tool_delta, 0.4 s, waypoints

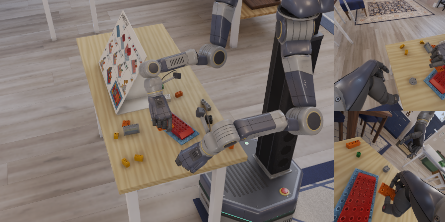R -31 1055 1115, -1 100 0, 35 0 -94, 16, tips 17 25 107, 17 67 108, 6 45 64, -10 42 58, -22 42 52. L 59 999 904, 7 82 56, 89 -31 34, 47, tips 15 -4 124, 15 -89 125, 6 -43 74, -10 -40 66, -21 -39 60. Base. Camera 1111, -1 66 75, 100 2 0

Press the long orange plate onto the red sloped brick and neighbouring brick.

R569505512500501466485t500503498i500496498m500500500r500500500l501499501 L500500500500500500499t499500500i501501500m500500500r500500500l500500499 B500500500
